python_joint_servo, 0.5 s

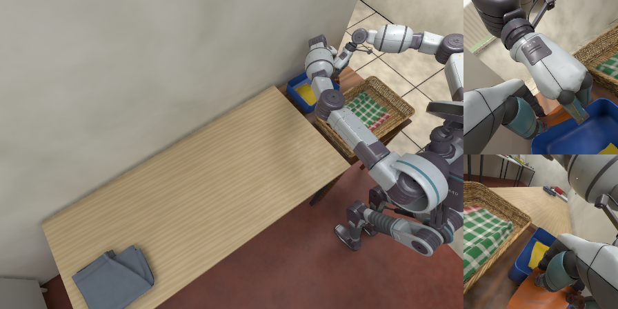R joints 122 46 -101 80 127 -62 -68, 800 -208 82, 0 0 -100, 0 100 0, 0, tips 21 47 154, 28 67 155, 9 66 156. L joints 119 -1 -97 40 124 -61 -59, 893 -211 87, 1 1 -100, 1 100 1, 0, tips 22 -46 154, 28 -66 155, 3 -61 154. Torso joints 380. Base. Camera 144 966 1500, 37 -22 -90, -57 -82 -4
right.servo_j([2.134, 0.809, -1.766, 1.398, 2.218, -1.083, -1.186])
right.gripper.move(0.000)
right.move_thumb(0.021, 0.047, 0.154)
right.move_index(0.028, 0.067, 0.155)
right.move_middle(0.009, 0.066, 0.156)
left.servo_j([2.073, -0.021, -1.692, 0.700, 2.170, -1.068, -1.030])
left.gripper.move(0.000)
left.move_thumb(0.022, -0.046, 0.154)
left.move_index(0.028, -0.066, 0.155)
left.move_middle(0.003, -0.061, 0.154)
torso.move(0.380)
base.move(0.000, 0.000, 0.000)

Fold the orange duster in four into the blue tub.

right.servo_j([2.123, 0.766, -1.771, 1.411, 2.201, -1.041, -1.143])
right.move_thumb(0.027, 0.088, 0.135)
right.move_index(0.029, 0.042, 0.143)
right.move_middle(0.007, 0.051, 0.148)
left.servo_j([2.066, 0.056, -1.695, 0.779, 2.168, -1.056, -1.036])
left.move_thumb(0.026, -0.084, 0.136)
left.move_index(0.029, -0.042, 0.144)
left.move_middle(0.007, -0.048, 0.148)
torso.move(0.381)
